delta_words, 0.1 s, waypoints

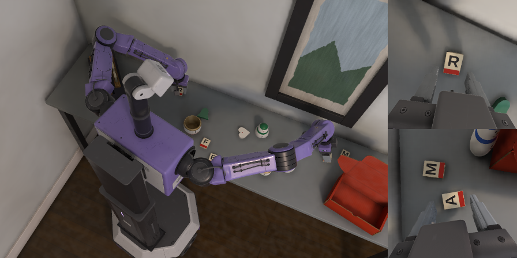R 650 1548 720, 41 91 -11, -26 0 -97, 67. L -45 1550 1066, 2 99 12, 98 0 -22, 54. Base. Camera 1595, 2 88 48, 100 -2 0

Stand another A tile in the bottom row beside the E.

R right 2 down 18 near 1 tipaway 0 open 1 L up 1 tipaway 0 B500500500
